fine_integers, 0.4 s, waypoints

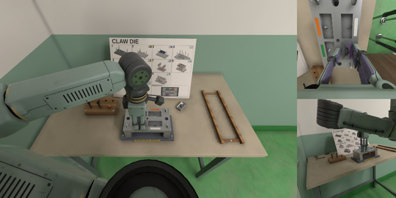R 505 36 100, 0 0 -100, -100 0 0, 34. Base. Head 0 49. Camera 234 0 545, 66 0 -76, 0 -100 0
50467,3592,9950,-22162,22255,25,3397,0,0,0,11,8563

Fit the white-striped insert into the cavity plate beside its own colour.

51363,2298,12175,-20473,23829,20,3793,5,1,0,14,8561
